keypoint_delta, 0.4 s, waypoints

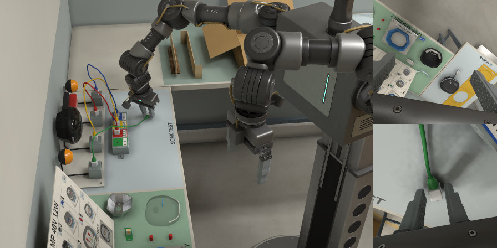R -141 1373 1810, 14 96 24, -87 0 50, 28. L 142 859 952, 0 100 0, 48 0 -87, 110. Base. Camera 1397, 1 62 79, 100 -1 0

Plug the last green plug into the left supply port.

R501505501476500514524500486 L500500499 B500500500
